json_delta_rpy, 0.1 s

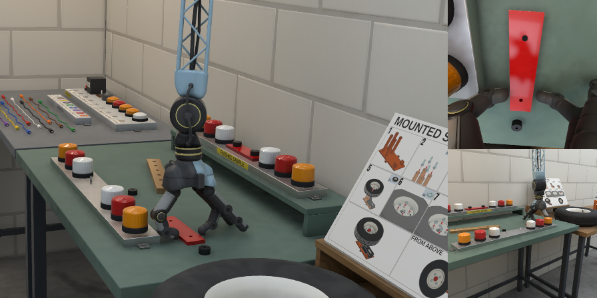R 501 -287 856, -2 -9 -100, 98 -21 0, 48, tips 0 -37 159, 30 125 157, 0 34 161, -30 125 157. Camera -478 -1518 1448, 64 73 -24, 76 -65 5

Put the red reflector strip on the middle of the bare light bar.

{"arm": {"position": {"x": -0.2, "y": -0.5, "z": -0.1}, "rotation": {"roll": -0.2, "pitch": 0.1, "yaw": -0.5}, "grip": 0.26}}
